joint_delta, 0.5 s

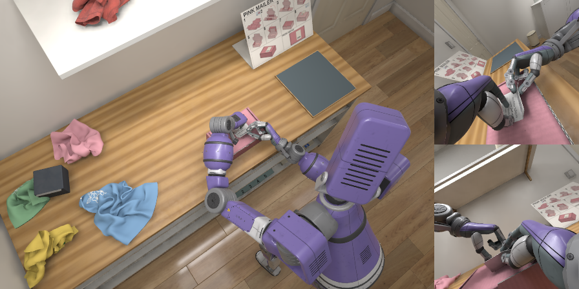R joints 13 11 -13 113 127 3 -59, 505 -83 921, 68 70 -21, 70 -54 46, 1, tips 15 42 123, 24 57 125, 6 59 125, -10 43 56. L joints 84 13 -53 74 -105 73 139, 552 -56 912, 4 -4 -100, -9 100 -5, 9, tips 14 -30 124, 15 -64 125, 6 -44 75, -10 -40 66. Torso joints 432. Base. Camera 145 453 2212, 29 -27 -92, -66 -75 2

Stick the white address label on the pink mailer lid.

R502503499500502502501509t500493501i500503500m500501500r500499503 L492498499492501492490501t503500500i500499501m500500500r500500500
